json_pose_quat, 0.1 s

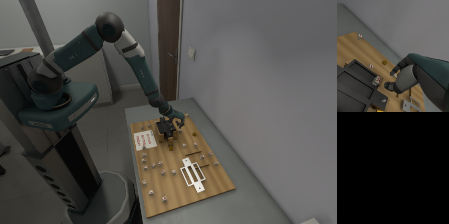R 567 218 128, 2 -3 -100, 91 42 0, 14, tips 15 27 124, 16 66 126, 7 44 74. Base. Camera 667 -475 773, -17 77 -61, 98 22 1
{"arm": {"position": [0.567, 0.218, 0.128], "rotation": [0.018, 0.539, 0.842, -0.009], "gripper": 0.014, "thumb": [0.015, 0.027, 0.124], "index": [0.016, 0.066, 0.126], "middle": [0.007, 0.044, 0.074]}, "base": [0.000, 0.000, 0.000]}

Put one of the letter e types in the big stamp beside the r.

{"arm": {"position": [0.624, 0.186, 0.116], "rotation": [0.006, 0.590, 0.807, -0.002], "thumb": [0.016, 0.026, 0.124], "index": [0.015, 0.067, 0.126], "middle": [0.007, 0.044, 0.073]}}
